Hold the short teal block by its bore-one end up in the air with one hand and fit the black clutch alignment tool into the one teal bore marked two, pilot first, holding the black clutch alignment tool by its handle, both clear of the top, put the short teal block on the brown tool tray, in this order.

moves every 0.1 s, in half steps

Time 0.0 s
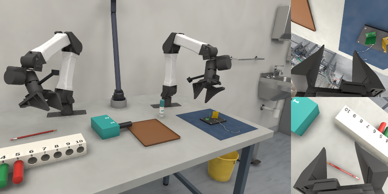C517 R412575438551575458467472410075 L574576491482586452588535531075

hold
L490498497500504500500
L474496494499510497500
L445496484497522494500
L413498474495536488485
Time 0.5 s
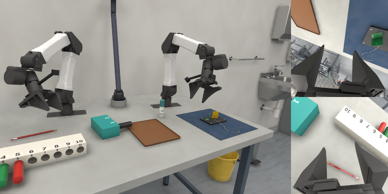C517 R412575438551575458467472410075 L567575489479586453592534521064

L388502466493548484500
L372504466491554483482
L363506468489558484500
L365510469487560483500
L366516467486560485500
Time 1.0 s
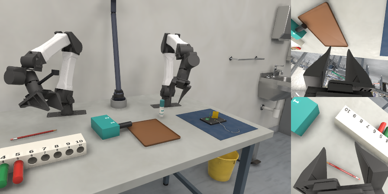C517 R412575438551575458467472410075 L537577481470585458594521474042

L365518464485560486500
L365524464484560488500
L363528468484560488500
L366534467481558489500
L373536464482556492500
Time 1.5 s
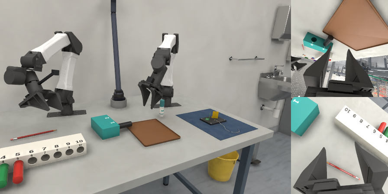C517 R412575438551575458467472410075 L508582474459584464575509435042

L389540464482548494500
L408540467486536496500
L436536474492522498500
L458528480
L478518487
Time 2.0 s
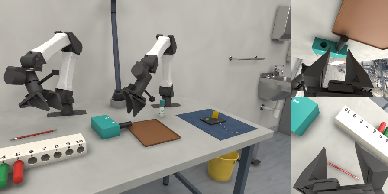C517 R412575438551575458467472410075 L489591468452582469556501417042

hold
hold
hold
L496508491498502499500
L493518484498506499500
L488532477498510499500
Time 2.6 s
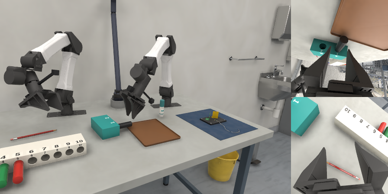C517 R412575438551575458467472410075 L488593467452582469555500416042

L480542472498512499500
L475546471
L475546476
L478536482499504502500
L482526487
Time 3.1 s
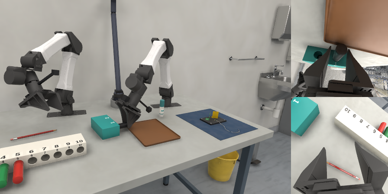C517 R412575438551575458467472410075 L483603462451583472550500413042

hold
hold
hold
L498500496499500502497
L498502496499500502496
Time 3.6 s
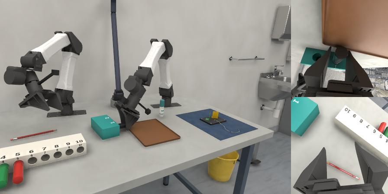C517 R412575438551575458467472410075 L482604461451583472550500413041

L498502496500500500497
hold
L498500499500500500497
hold
L500502500500500500497
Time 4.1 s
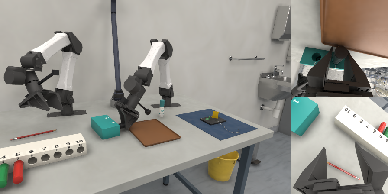C517 R412575438551575458467472410075 L482604461451582472550500413033

hold
L500502500500500500497
hold
L498502499500500500497
hold
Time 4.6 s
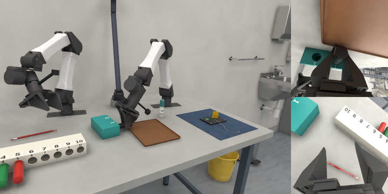C517 R412575438551575458467472410075 L482604461451582472550500413025

L500502500500500500497
hold
hold
L500502500500500500496
L500502500500500500508
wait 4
R502498501498496503500 L499502502500496500500
R502496504494488506500 L497502505500490500500
R505492508490478513500 L497500512500480500500
R509490512484470519500 L496500519500472500500
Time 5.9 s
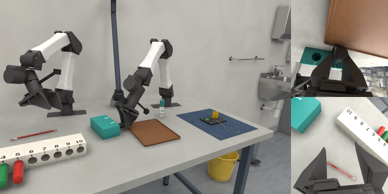C517 R413574439551576459477467409075 L481604462453582467556499417025

R510486515481464524500 L494500526502464501500
R510486515480460523500 L491500527502458501500
R508486514479458524500 L485498529502454501500
R506488513479458524500 L484498528500452500500
R505488515480460525500 L480496525500452500500
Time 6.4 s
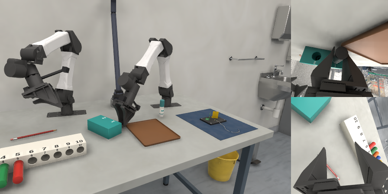C517 R415571442549579462514450415075 L478604468466582455579499439025

R507488516481460524500 L480496523500454500500
R507488516480458523500 L476496521499454502500
R506486513480458523500 L475494518499454502500
R508486514480458523500 L473492514499452502500
R508488514480458523500 L472490509497452501500
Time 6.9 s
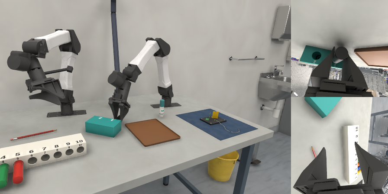C517 R417568445547581465549443434075 L473604474483583447595500470025

R507488516478458522500 L472484504496452500500
R508486514478458522500 L472476500493454500500
R508486514478458522500 L477462488490462501500
R507486511478458522500 L484448476490472501500
R506486513478458522500 L493440465490484501500
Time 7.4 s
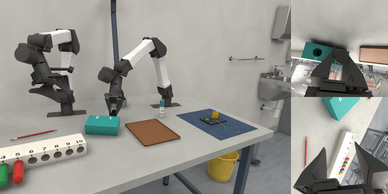C517 R419565448545582465576445466075 L468597474499582443600499497025

R506486513478458522500 L498438460488490500500
R506488513480456523500 L501442454488494500500
R506488513480456523500 L502444450488496500500
R506488513479458520500 L504450446488498500500
R506488513479458520500 L506454443488498497500
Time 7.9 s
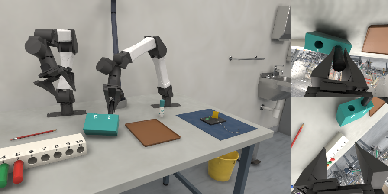C517 R421562451543584466590456504075 L467586465499579439600500499025

R507486511479458520500 L508460440488498497500
R507484511476458521500 L509464438489498498500
R508486510476456521500 L509470433489498498500
R508486510479458520500 L509474433489498498500
R509486508479458520500 L509478433489498498500
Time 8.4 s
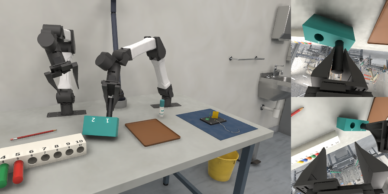C517 R423558453541584465587474541075 L468579452500576435600500499025

R509486508477458519500 L510482432490498497500
R508486507477458519500 L509486433490498497500
R509488505479460520500 L509492438
R508490502481464517500 L507496446491498499500
R507492500485470514500 L504496454
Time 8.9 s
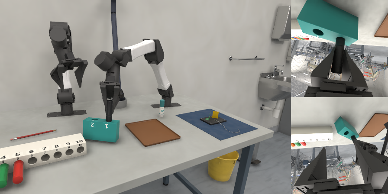C517 R426556454541584464573493568075 L470578440501574432600498499025

R510492494489480510500 L502498466493498500500
R511492490494490506500 L500498472
R507496492
L501496487
hold
hold
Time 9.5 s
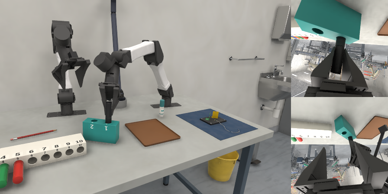C517 R428555453541584464567499574075 L470578437501572431600498499025

L503496495497496501490
L507496500497494501500
L515496506497488501500
L523496516500484500500
L528496524502480501500
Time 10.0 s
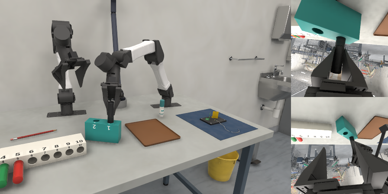C517 R428555453541584464567499574075 L472578438505572431600497504024

L531496530504476500500
L528496531505476503500
L525496529503478502500
L517494522502484504500
L511494513501488503500
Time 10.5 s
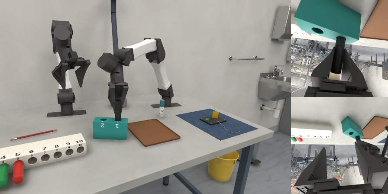C517 R428555453541584464567499574075 L478578445515575435598496518024

hold
L502494501
hold
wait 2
R499498497497500501473 L500494500498496503540
L500494500498496503540
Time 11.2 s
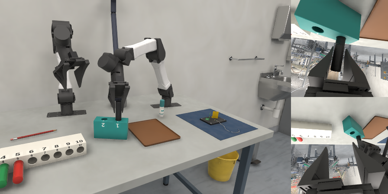C517 R428555453541584464567499574054 L478578445515575436598497520041

L500496500499498502540
L500496500499498502523
L500496500
hold
L501496503
L498490511
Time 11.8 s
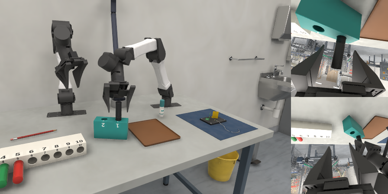C517 R428555453541584464567499574048 L478578445515575435598497520075

L497484524500500500500
L500472544500504500500
L505464559501510498500
L516470551501526498500
R502500497 L528486535502542497500
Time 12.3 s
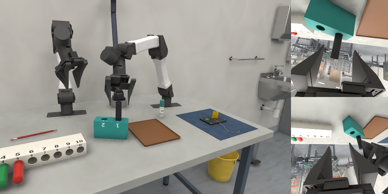C517 R428555453541584464567499574048 L479572454511575435599497513075

R512500495499498502500 L533498519504558498500
R526502495 L539502509504564498500
R551506496500498500500 L541504506502566497500
R573512494500498500500 L543506502502566497500
R587516494499496502500 L545508494502568497500
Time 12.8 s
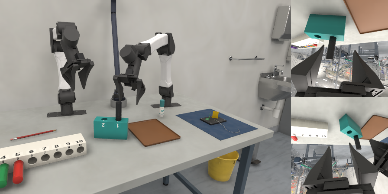C517 R434556452541584465566500575048 L487573457484577438595495469075

R593518492499494502500 L546510490504568498500
R595520493500494500500 L550512486502566497500
R597522493498494499500 L553516485502566497500
R596522492498496499500 L553518485504566498500
R591524491498496499500 L550518486504564498500
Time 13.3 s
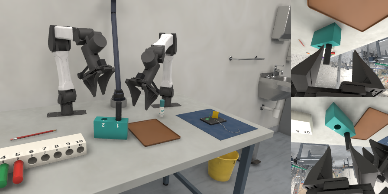C517 R458561451542584467562500579048 L500576454456580459562494421075

R579524493498496499500 L544518489504556498500
R564524494498496499500 L537516489504546498500
R545518494 L526512492503532499500
R529514494 L516508496503522499500
R515508495
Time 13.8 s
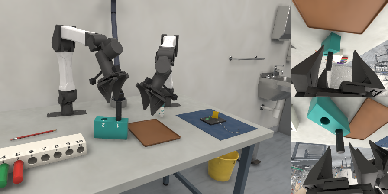C517 R471566450543584468559500580048 L508579451446581477533495406075

hold
hold
hold
R512508491500508496500
R522520483502512492500
R529536475502514492500
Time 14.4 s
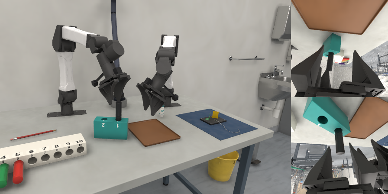C517 R473568448544583467562499578048 L508579451446581478531495405075

R531546472503512495500
R526542476
R518530485
R510518492
hold
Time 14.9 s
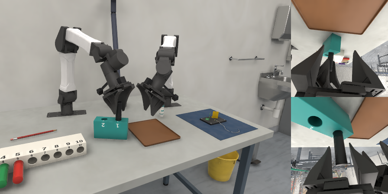C517 R478576444544583466566496575048 L508579451446581478531495405075

hold
R501502498498500499460
R501502498498500499460
R502502497500502500460
hold
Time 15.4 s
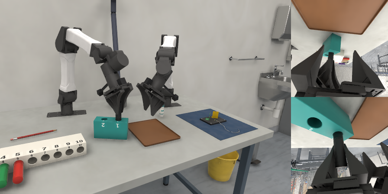C517 R478576444544583466566496575024 L508579451446581478531495405075

hold
hold
R501492498
R501482498
R501466498
R500450500
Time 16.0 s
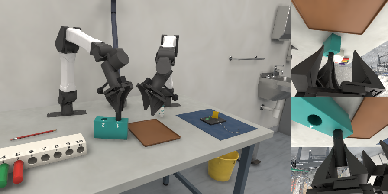C517 R479574444544583466566496575024 L508579451446581478531495405075

R501440498
R500432500 L497500501
R500422504499498497500 L490502497500506500500
R498414515500496496500 L483502493500514500500
R498418538503490490500 L469504486500524500500
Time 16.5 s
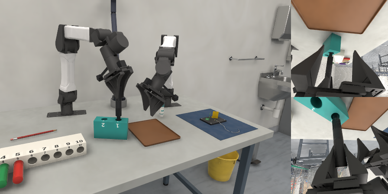C517 R479557445545582466565495576024 L507579451446582480528495404075

R497426563505484484500 L456506483502534501500
R496430577505480480500 L449510479501540503500
R496430577506480478500 L448512478501542503500
R494440569507482481500 L453516481501536503500
R494450557505484484500 L458518484501530503500
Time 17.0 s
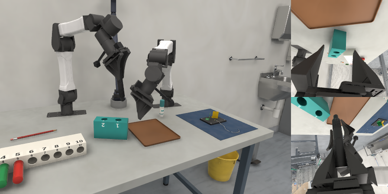C517 R478542460560576477552484584024 L496581446442581496500495400075

R497464540503490488500 L468518491501520503500
R498474527502494492500 L478516494501512503500
L488510497
R500492507
hold
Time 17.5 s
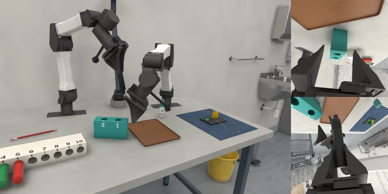C517 R477537466565573481547480586024 L492584444441581502491495401075

hold
L484510500503502506500
L468520500506502510500
L454534499507500511500
L447544499507500509500
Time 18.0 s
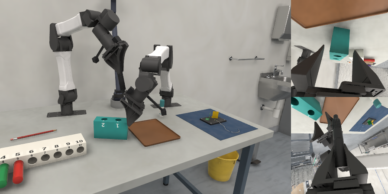C517 R477537466565573481547480586024 L486588444437577505490498401075

L455542501
L468532502
L483518501
hold
hold
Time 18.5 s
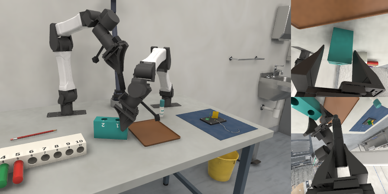C517 R477537466565573481547480586024 L481593444436577506490499401075

L497504501502498501460
L497504501502498501460
L499502502502498501460
L499502502502500501460
L498500503502500501490
L499496502502500501490
L499488502502500501490
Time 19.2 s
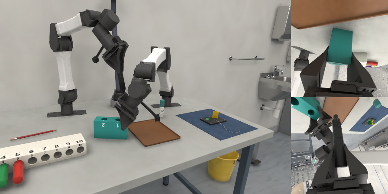C517 R477537466565573481547480586024 L482594444436577505491499400050

L498472503
L499456502
L499446509498496503500
L502442520498492503500
L513442538497488501500
